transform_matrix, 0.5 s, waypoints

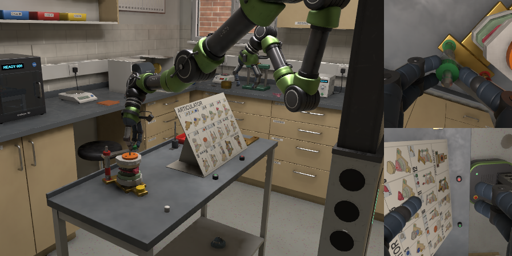R 426 -392 332, 0 0 -100, -100 -3 0, 61, tips 0 -40 146, 12 39 147, -12 38 147. L 663 107 134, 0 -3 -100, -27 96 -3, 20, tips 0 21 146, 12 -16 147, -12 -17 147. Base. Camera -207 1046 590, 52 -81 -29, -84 -54 2
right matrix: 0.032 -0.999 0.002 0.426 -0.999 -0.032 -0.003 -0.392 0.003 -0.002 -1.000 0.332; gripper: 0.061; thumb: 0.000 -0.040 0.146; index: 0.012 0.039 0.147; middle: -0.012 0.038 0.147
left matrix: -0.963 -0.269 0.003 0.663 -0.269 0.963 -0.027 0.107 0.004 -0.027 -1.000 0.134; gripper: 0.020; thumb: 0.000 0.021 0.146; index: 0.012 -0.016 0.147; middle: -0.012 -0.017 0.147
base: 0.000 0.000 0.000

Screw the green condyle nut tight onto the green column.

right matrix: 0.032 -0.999 0.002 0.426 -0.999 -0.032 -0.004 -0.392 0.004 -0.002 -1.000 0.332; gripper: 0.062; middle: -0.012 0.039 0.147
left matrix: -0.948 0.318 -0.010 0.664 0.318 0.948 -0.023 0.108 0.002 -0.025 -1.000 0.134; gripper: 0.001; thumb: 0.000 -0.010 0.130; index: 0.012 0.007 0.136; middle: -0.012 0.005 0.137
